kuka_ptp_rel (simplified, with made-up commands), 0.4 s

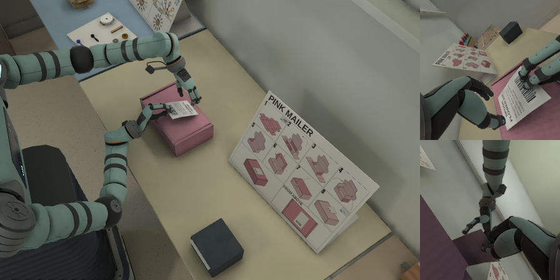R joints 50 -1 -69 68 -50 -88 122, 546 115 127, 96 -2 -27, 27 14 95, 0, tips 14 35 104, 18 43 105, 4 42 104. L joints 62 32 -27 66 99 -90 -11, 623 134 134, 1 -2 -100, -44 90 -2, 43, tips 12 -11 105, 17 -67 105, 4 -68 105. Torso joints 248. Base. Camera 348 -716 1207, 22 51 -83, 92 -38 0

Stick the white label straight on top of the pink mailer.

R: PTP_REL {A1 0.17, A2 -0.27, A3 -2.58, A4 -2.51, A5 1.34, A6 -2.27, A7 3.73}
L: PTP_REL {A1 -2.50, A2 -2.88, A3 -0.45, A4 -3.94, A5 -3.66, A6 4.80, A7 -5.38}
L: GRIP(43.8)
